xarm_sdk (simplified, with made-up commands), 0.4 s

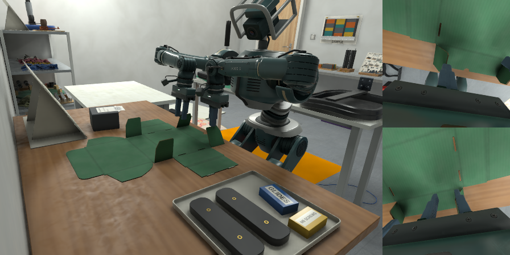R 407 -69 78, 12 0 -99, 1 -100 0, 40. L 360 86 82, -1 -1 -100, 0 -100 1, 0. Base. Camera 965 807 399, -54 -77 -34, -82 56 3
right.set_servo_cartesian([406.8, -69.0, 77.6, -179.8, -6.7, 0.3])
right.set_gripper_position(308)
left.set_servo_cartesian([359.8, 86.0, 81.7, 179.5, 0.3, 0.0])
left.set_gripper_position(0)
base.move(0.0, 0.0, 0.0)

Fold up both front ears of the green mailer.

right.set_servo_cartesian([452.1, -40.2, 60.7, -179.7, -16.1, 0.2])
right.set_gripper_position(722)
left.set_servo_cartesian([308.2, 104.1, 77.8, 180.2, 0.7, 0.0])
base.move(0.1, 0.0, 0.0)
